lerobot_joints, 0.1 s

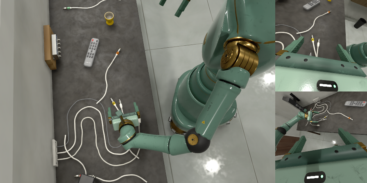R joints 86 39 -72 141 -135 71 52, 337 16 1185, 29 73 -62, 65 -63 -43, 110. L joints 25 67 -47 72 -54 63 -120, 443 397 890, 38 -74 -55, -89 -46 1, 110. Torso joints 397. Camera 276 784 2188, 9 -35 -93, -96 -26 1
{"right_j1.pos": 85.6, "right_j2.pos": 38.7, "right_j3.pos": -72.0, "right_j4.pos": 141.5, "right_j5.pos": -134.8, "right_j6.pos": 71.4, "right_j7.pos": 52.2, "right_grip.pos": 100, "left_j1.pos": 25.1, "left_j2.pos": 67.0, "left_j3.pos": -47.3, "left_j4.pos": 72.0, "left_j5.pos": -54.0, "left_j6.pos": 63.1, "left_j7.pos": -120.2, "left_grip.pos": 100, "t1.pos": 397.0}

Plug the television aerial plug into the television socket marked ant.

{"right_j1.pos": 85.6, "right_j2.pos": 38.7, "right_j3.pos": -72.0, "right_j4.pos": 141.5, "right_j5.pos": -134.8, "right_j6.pos": 71.4, "right_j7.pos": 52.2, "right_grip.pos": 100, "left_j1.pos": 25.2, "left_j2.pos": 65.9, "left_j3.pos": -47.4, "left_j4.pos": 71.6, "left_j5.pos": -54.2, "left_j6.pos": 62.0, "left_j7.pos": -119.7, "left_grip.pos": 64, "t1.pos": 397.0}
